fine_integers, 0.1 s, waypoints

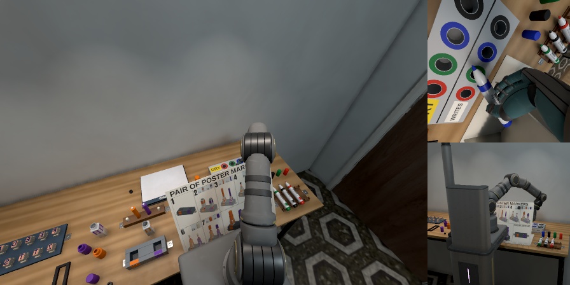R 430 -172 95, 2 84 -55, -58 -44 -69, 15, tips 13 26 104, 20 54 105, 6 54 105. Base. Camera 16 127 763, 67 -27 -69, -38 -93 0
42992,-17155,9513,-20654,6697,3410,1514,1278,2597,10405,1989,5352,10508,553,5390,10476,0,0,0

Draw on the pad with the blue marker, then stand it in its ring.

47478,-7684,10044,-17771,8498,3558,19,1360,3630,10077,1967,4906,10329,528,4928,10303,-14,-46,-2
